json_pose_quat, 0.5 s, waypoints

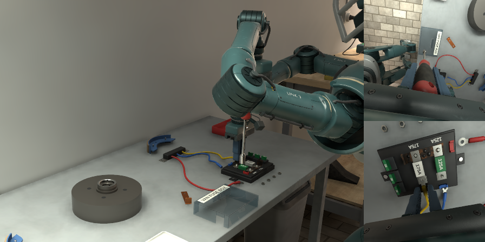R 450 -13 43, 0 -1 -100, 3 100 -1, 16. L 291 244 311, 0 0 -100, 99 -12 0, 34. Base. Camera -286 1294 652, 57 -76 -31, -80 -60 2
{"right": {"position": [0.450, -0.013, 0.043], "rotation": [0.001, 0.014, 1.000, -0.003], "gripper": 0.016}, "left": {"position": [0.291, 0.244, 0.311], "rotation": [0.002, -0.750, -0.662, -0.001], "gripper": 0.034}, "base": [0.000, 0.000, 0.000]}

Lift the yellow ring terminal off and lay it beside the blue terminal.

{"right": {"position": [0.450, -0.013, 0.041], "gripper": 0.000}, "left": {"gripper": 0.000}}
